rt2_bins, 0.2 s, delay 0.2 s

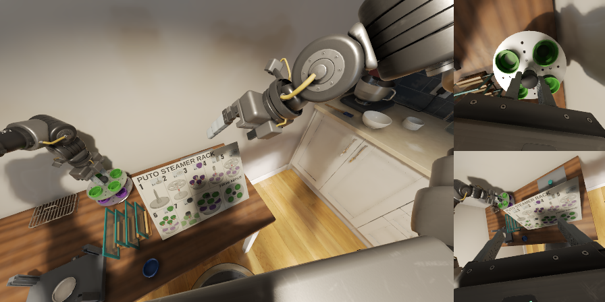R 394 -78 1301, 39 50 -77, 27 -87 -42, 110. L 590 465 955, -1 -1 -100, 97 -25 -1, 31. Base. Camera 129 -14 1535, 67 -12 -73, -18 -98 0

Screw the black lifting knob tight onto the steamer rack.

0 128 128 128 128 128 128 0 128 128 128 129 128 84 157 128 128 128
